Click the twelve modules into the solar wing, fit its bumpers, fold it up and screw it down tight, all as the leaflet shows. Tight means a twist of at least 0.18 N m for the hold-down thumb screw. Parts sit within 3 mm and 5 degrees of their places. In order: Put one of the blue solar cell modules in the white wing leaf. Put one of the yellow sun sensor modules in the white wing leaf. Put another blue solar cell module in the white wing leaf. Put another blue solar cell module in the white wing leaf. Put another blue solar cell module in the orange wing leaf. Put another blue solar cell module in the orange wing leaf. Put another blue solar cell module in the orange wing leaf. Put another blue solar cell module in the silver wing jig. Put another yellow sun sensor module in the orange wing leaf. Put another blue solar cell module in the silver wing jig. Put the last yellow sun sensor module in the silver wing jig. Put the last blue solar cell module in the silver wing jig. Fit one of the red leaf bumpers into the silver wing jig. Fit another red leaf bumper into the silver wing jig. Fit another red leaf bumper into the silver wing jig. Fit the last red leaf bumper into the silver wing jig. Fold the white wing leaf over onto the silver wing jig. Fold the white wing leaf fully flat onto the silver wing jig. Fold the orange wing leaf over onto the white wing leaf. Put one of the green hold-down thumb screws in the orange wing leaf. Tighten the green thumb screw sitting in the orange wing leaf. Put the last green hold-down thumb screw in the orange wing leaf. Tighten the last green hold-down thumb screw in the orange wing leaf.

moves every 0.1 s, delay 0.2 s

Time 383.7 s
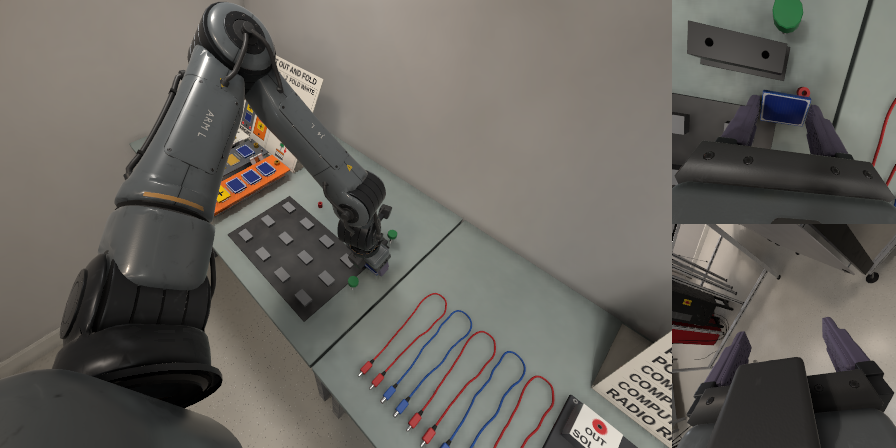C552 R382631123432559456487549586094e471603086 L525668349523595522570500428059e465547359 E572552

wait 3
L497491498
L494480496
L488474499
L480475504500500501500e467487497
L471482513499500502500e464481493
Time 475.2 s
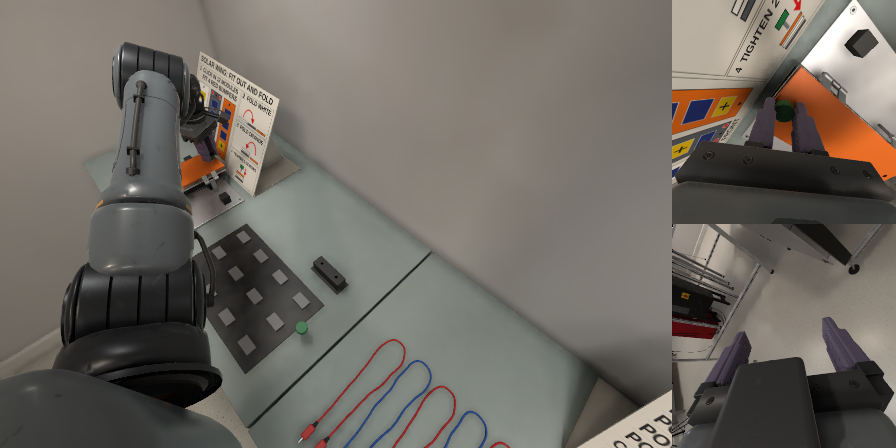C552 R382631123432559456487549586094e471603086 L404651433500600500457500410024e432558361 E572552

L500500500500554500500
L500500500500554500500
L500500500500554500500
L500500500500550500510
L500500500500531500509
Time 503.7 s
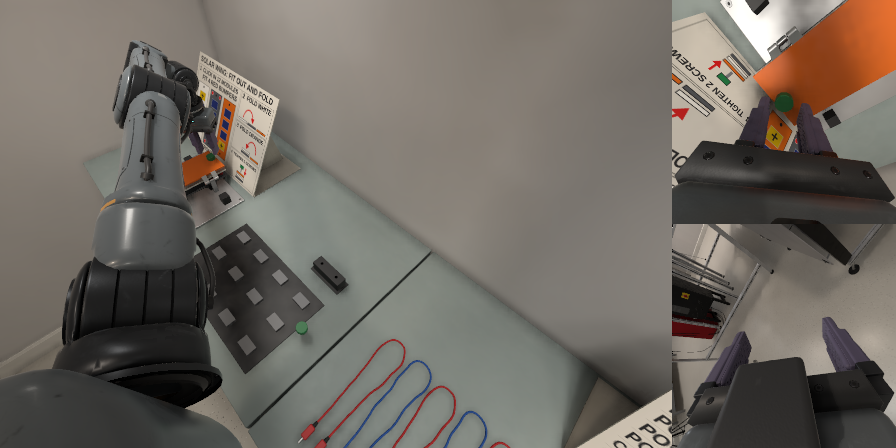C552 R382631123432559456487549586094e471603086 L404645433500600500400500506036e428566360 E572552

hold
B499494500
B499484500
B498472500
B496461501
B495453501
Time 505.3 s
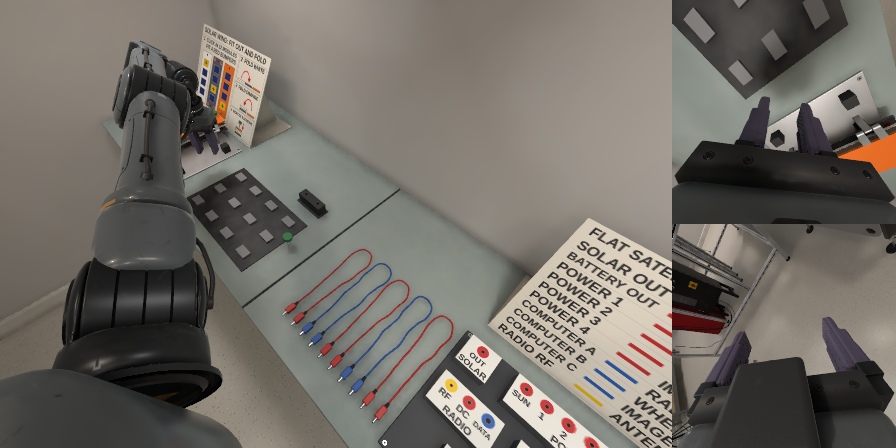C552 R382631122432559456487549586094e471603086 L404646433500600500400500506036e428566361 E571552

B498480500
hold
hold
hold
hold
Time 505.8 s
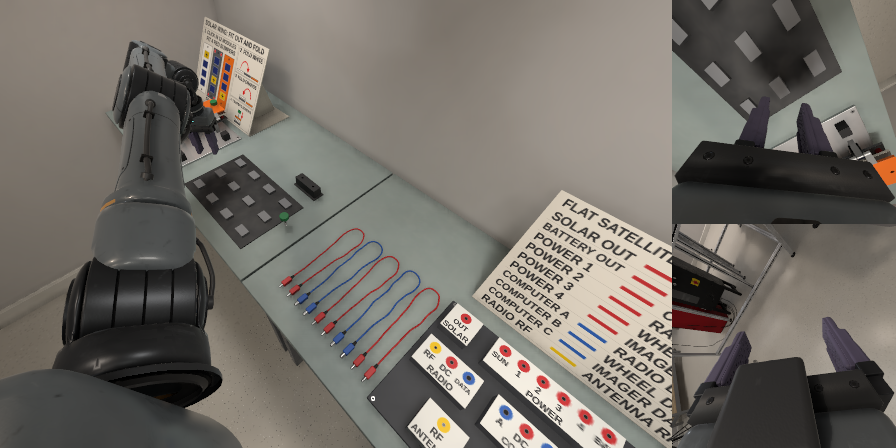C552 R382631122432559456487549586094e471603087 L404646433500600500400500506036e428566361 E571552

hold
hold
hold
hold
L502500498500493500500e509492502
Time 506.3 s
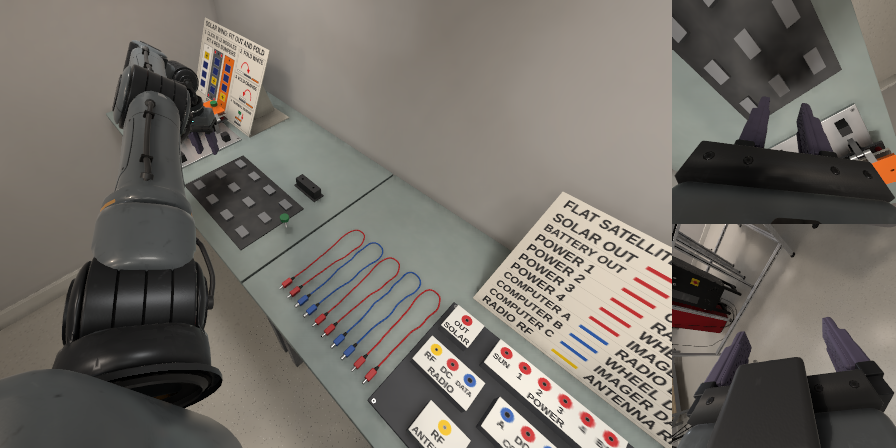C552 R382631122432559456487549586094e471603086 L404646433500600500400500506036e428566360 E571552

L506500495500485500500
L510500493500478500500
L512500491500472500500
L512500489500469500500
L513500489500468500500e524474498
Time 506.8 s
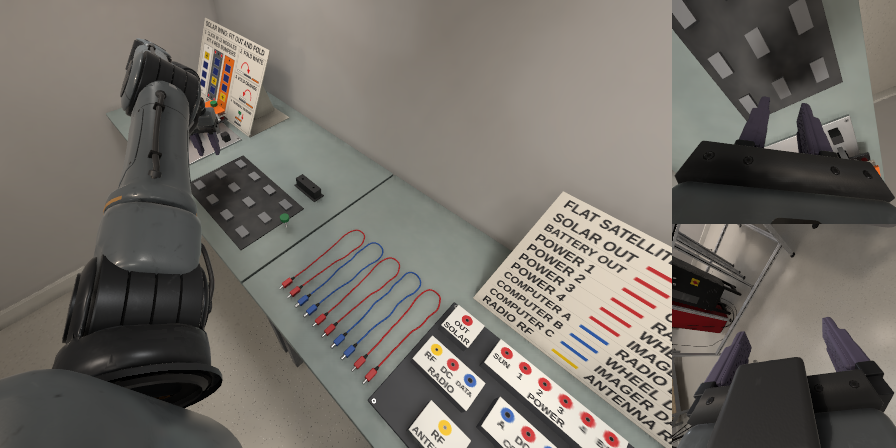C552 R382631123432559456487549586094e471603086 L407646431500600500401500486036e434561362 E572552

L513500489500467500500e520477497
L513499489500467500500
L512500489500468501500
L513500489500468500500
L513500489500468500500
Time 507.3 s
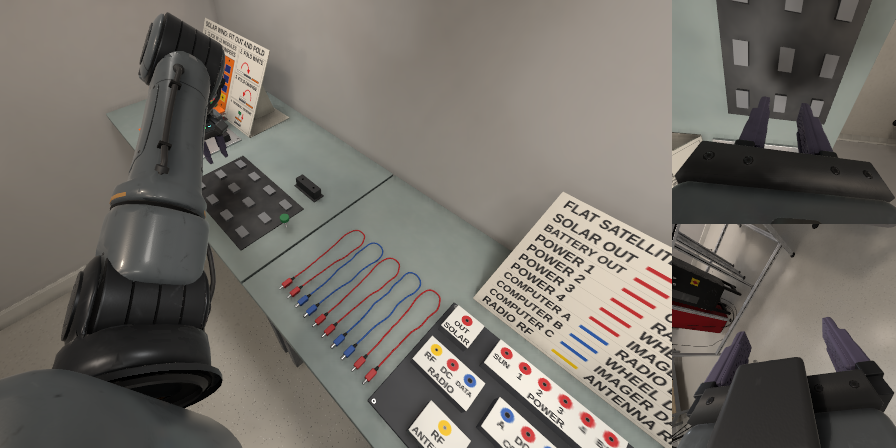C552 R382631123432559456487549586094e471603086 L413646425500600500428500431036e447549361 E572552

L512500490499468500500
L511500491500467500500
L509500492500467500500
L509500492500468500500
L509500492500468500500
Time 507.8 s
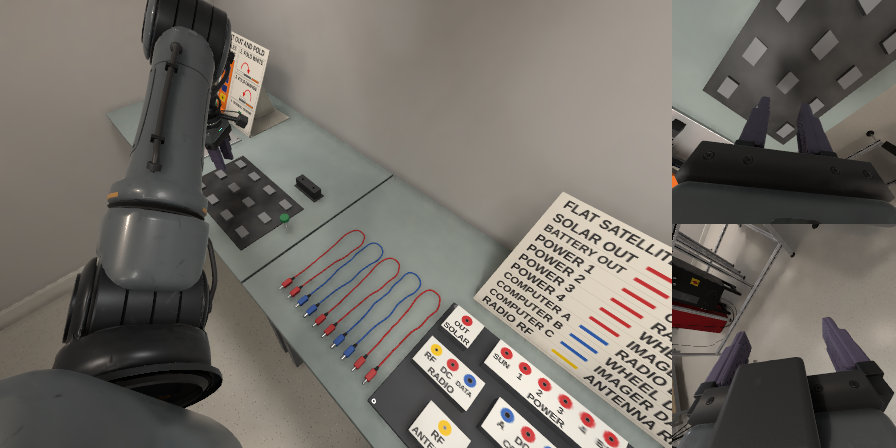C552 R382631123432559456487549586094e471603086 L420646420500600500482500402036e453540358 E571552

L510500492500468501500
L510500492500468501500
L511500492500467500500
L510500491500467500500
L510500491500468500500
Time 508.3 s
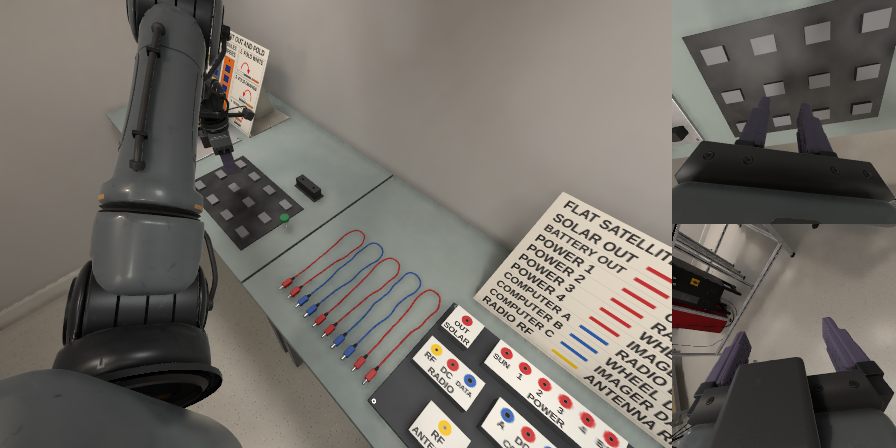C552 R382631123432559456487549586094e471603086 L425646415500600500542500409036e453533354 E572552

L511501491500468500500
L511501491500468500500e499492495
L511501491500468500500
L511501490500467500500
L512500490500467500500
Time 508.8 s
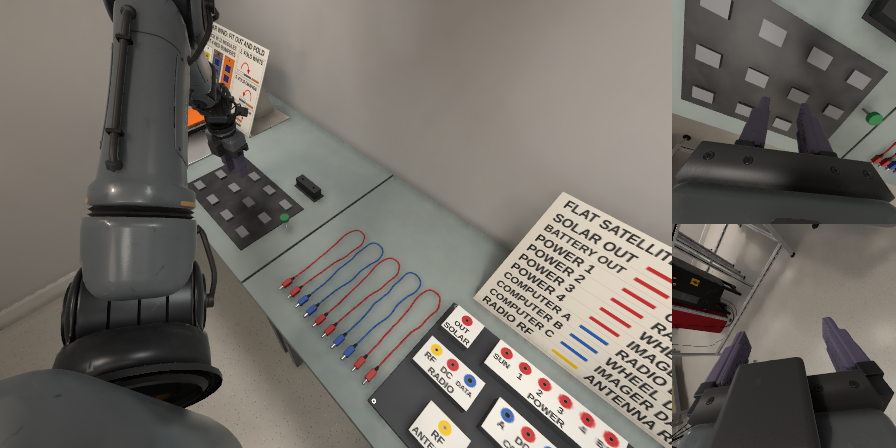C552 R382631122432559456487549586094e471603086 L431646411500600500584500446036e451527351 E572552

L512500490500468500500
L513501489499468500500
L513501489499467500500
L513501489500467501500
L513501489500468501500e496495496
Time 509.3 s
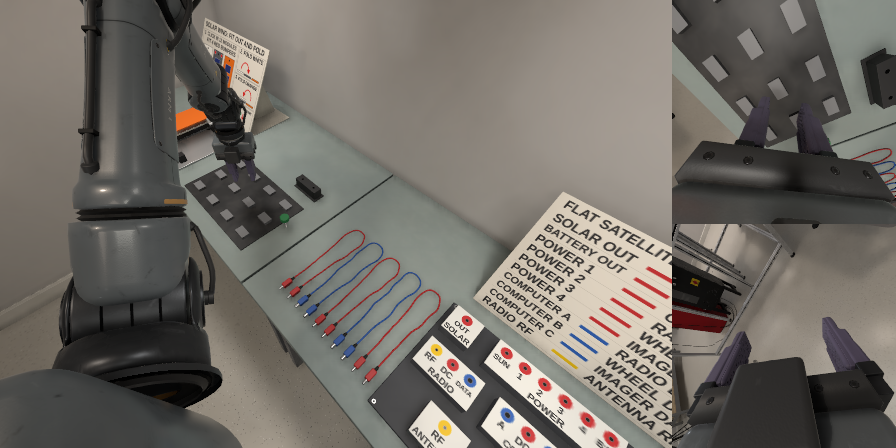C552 R382631123432559456487549586094e471603086 L438647405500600500599500511036e448522348 E572552

L513501489500468500500e495495496
L513501489500467500500
L514502488500467500500
L514502488500468500500
L515501488500468500500
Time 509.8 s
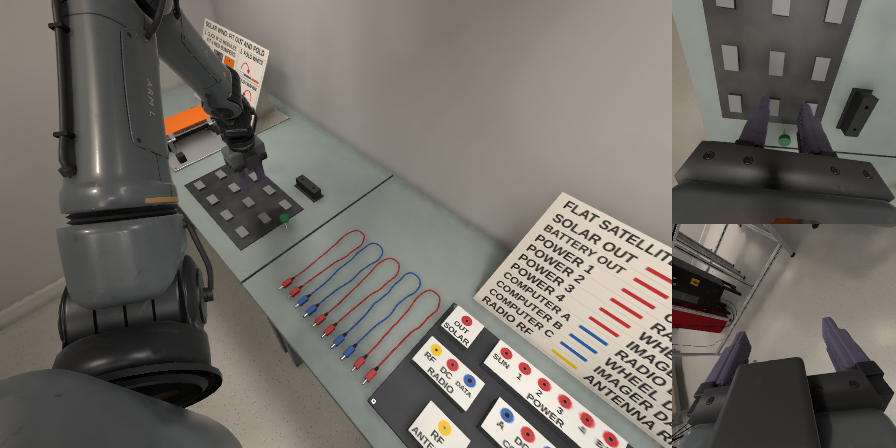C552 R382631122432559456487549586094e471603086 L444647399500600500578500563036e444519345 E571552

L515501488500467500500
L515502487500467500500e494500498
L515502487499467500500
L515501487499468500500
L515501487500468501500
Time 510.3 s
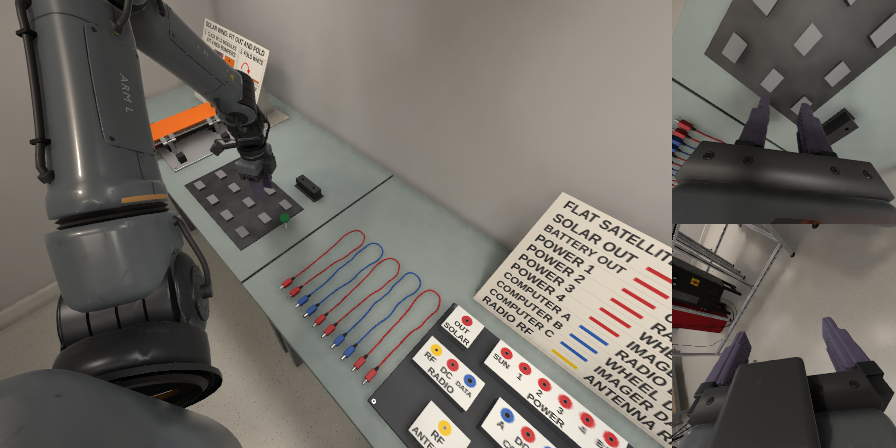C552 R382631123432559456487549586094e471604086 L452648393500600500526500596036e438519343 E571552

L516502486500467501500
L516502487500468500500
L515502487500470500500e495503501
L511501490500476500500
L508501493500484500500
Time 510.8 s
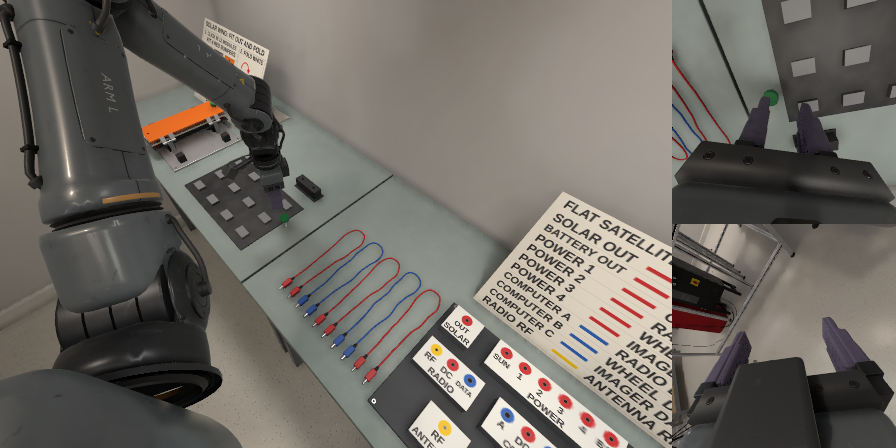C552 R382631122432559456487549586094e471603086 L461649385500600500460500592036e433521344 E572552

L504500497500491500500
hold
L500500500
hold
L500502500
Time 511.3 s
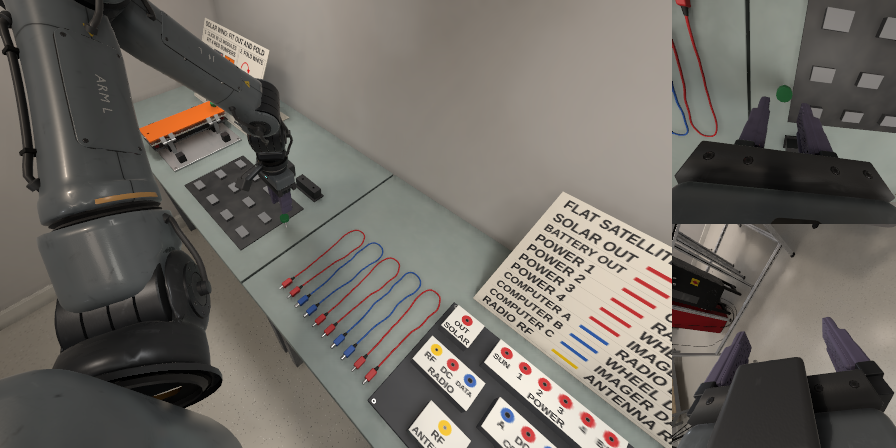C552 R382631123432559456487549586094e471603086 L465649381500600500437500577036e432521344 E572552

L500508500500501500500
L500515500500502500500
L500519500
L500519500
L500517500
L500515500
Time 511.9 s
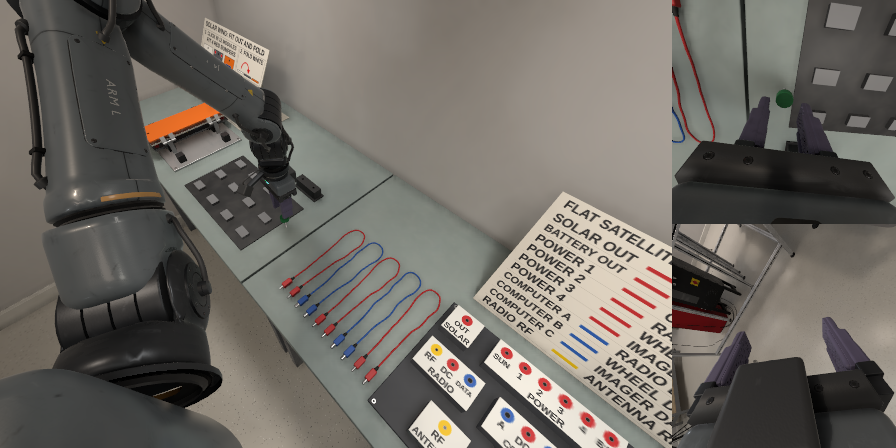C552 R382631123432559456487549586094e471603086 L465655381500600500438500579036e432525347 E572552

L500513500
L500509501
L500505500
hold
hold
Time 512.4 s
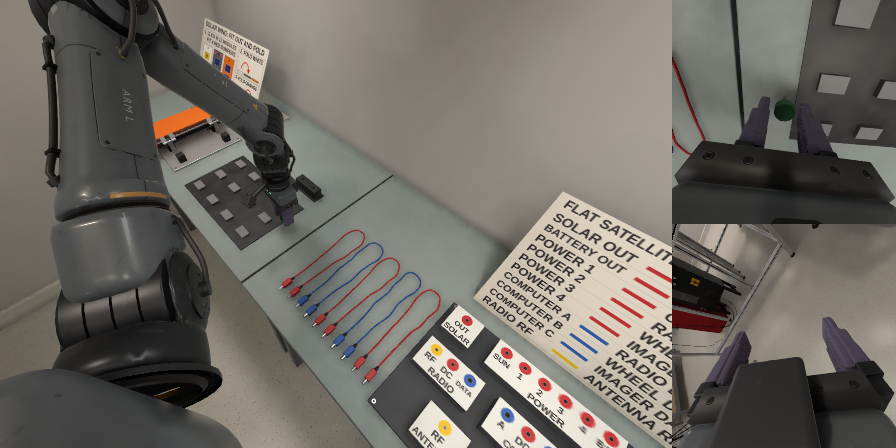C552 R382631123432559456487549586094e471603086 L465663381500600500438500579036e433531351 E572552

L500500500500500500477
hold
hold
hold
hold
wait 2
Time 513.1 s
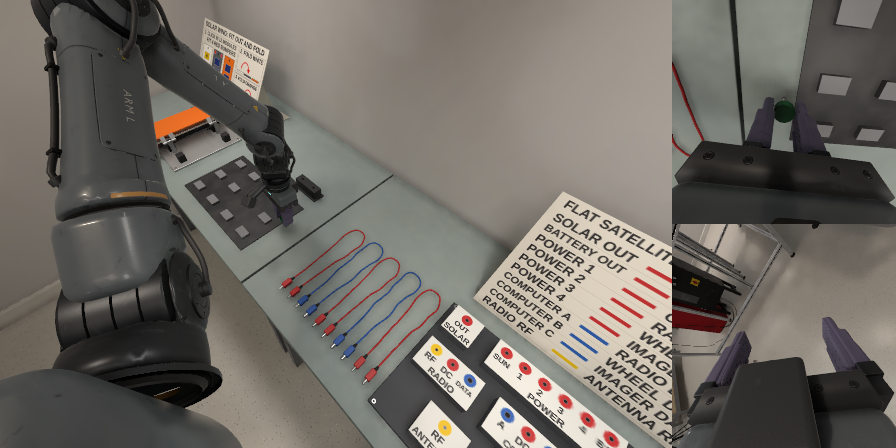C552 R382631123432559456487549586094e471603086 L465663381500600500438500579025e433532351 E572552

hold
L500489500
L500478501e501482489
L497471502e500477485
L491470504500499500500e496478483
L478474511500495500500e491482484
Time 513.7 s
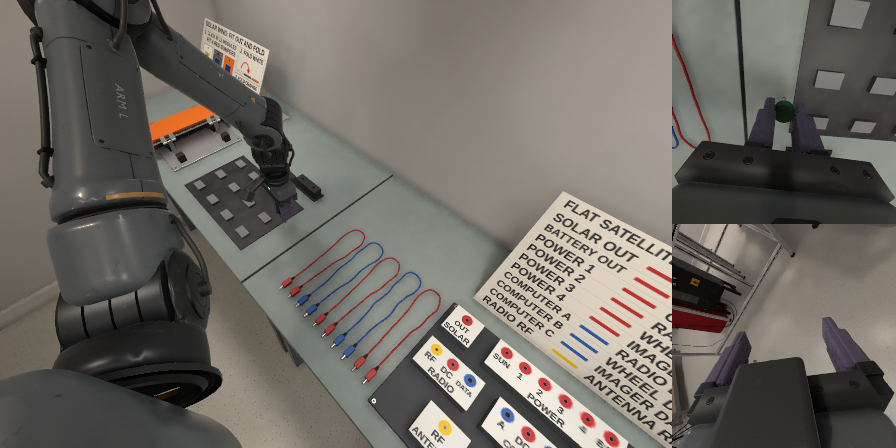C552 R382631123432559456487549586094e471603086 L465657382500600500438500579024e433528349 E572552

L465481517499492500500e489488487
L456486521499490500500e488493490
L453490522500489500500e487497492
L453492522500488500500e487500495
L452492522501487500500e488503497
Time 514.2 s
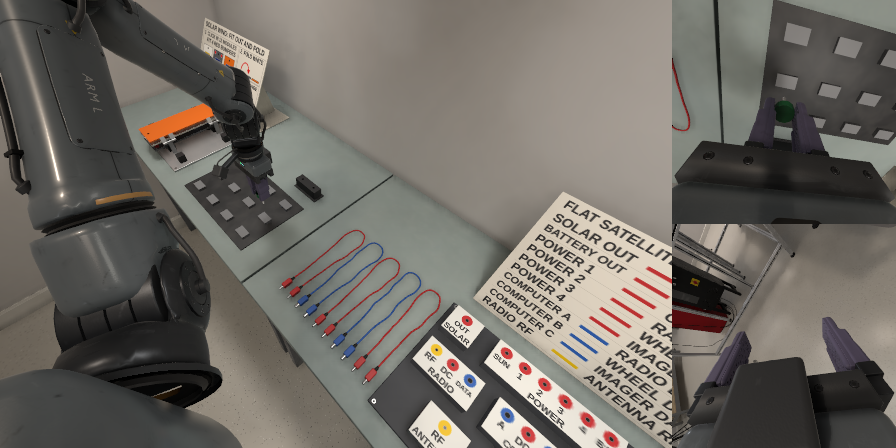C552 R382631122432559456487549586094e471603086 L451646388500600499430500571024e428519341 E572552

L452493523501487501500e489505499
L452494523500487500500e490508502
L452494523500488500500
L452494522500490500500
L452494522500491501500
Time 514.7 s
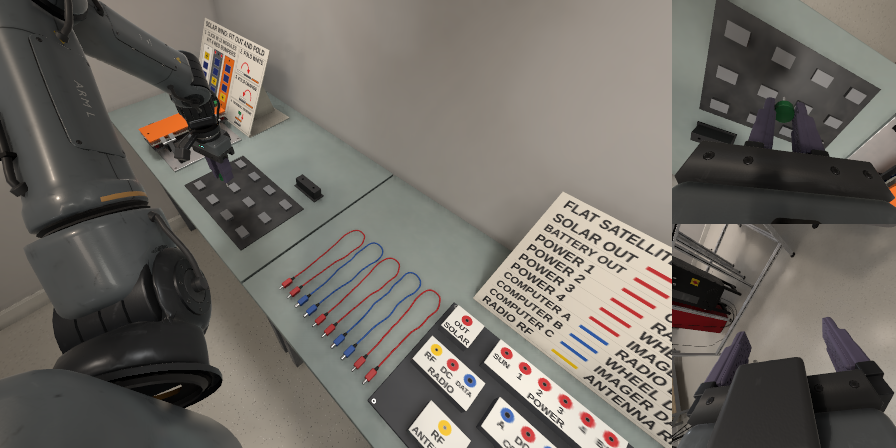C552 R382631122432559456487549586094e471603086 L422641402500600500414501551024e422522340 E572552

L452495522500491501500
L454495522501491500500
L457495521501492500500
L466496517500494501500
L477498511500496501500
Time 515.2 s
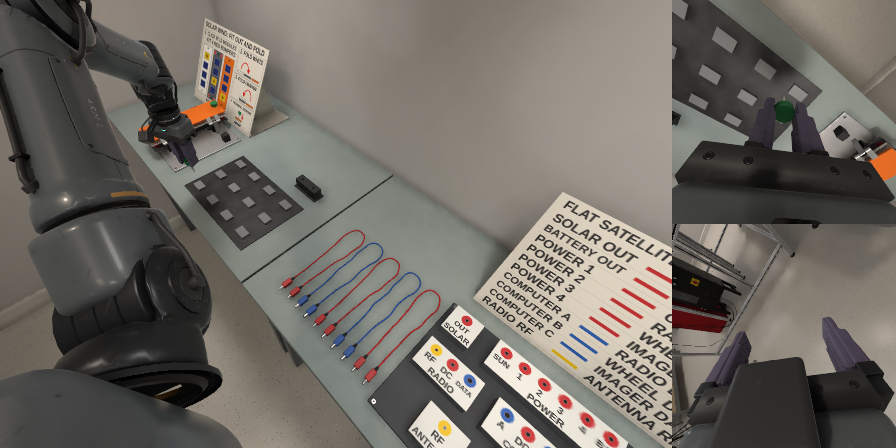C552 R382631123432559456487549586094e471603086 L396638414500600500406501535024e416530344 E571552

L488500506501497500500
hold
L500500500500500500500
hold
B500501500
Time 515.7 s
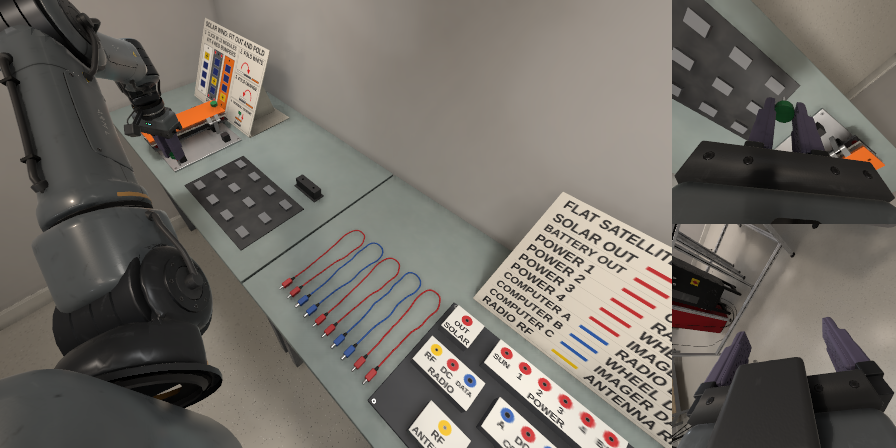C552 R382631123432559456487549586094e471603086 L387638418500600500404500529024e414537346 E571552

B497506500
B492516500
B487527499
B482538499
B478546499
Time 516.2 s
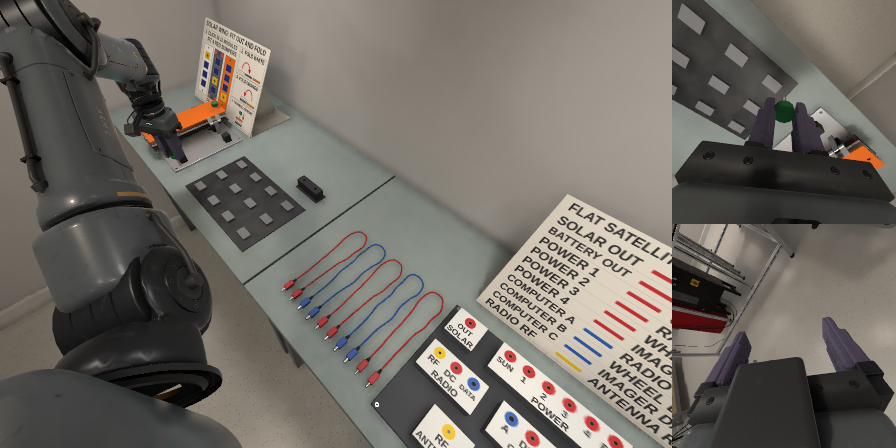C552 R383631122432559456487549586094e472603085 L388638418500600500404500530024e415537346 E571552

B476552499
B474555499
B473557499
B473557499
B475554499
